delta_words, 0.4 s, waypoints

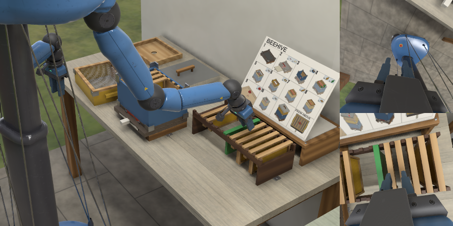R 320 1205 1777, 38 89 27, 57 0 -82, 27. L -454 1144 1926, 0 100 1, 77 1 -64, 32. Base. Camera 1381, 0 54 84, 100 -1 0

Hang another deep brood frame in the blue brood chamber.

R right 15 down 1 near 11 tipaway 0 L right 0 B500500500
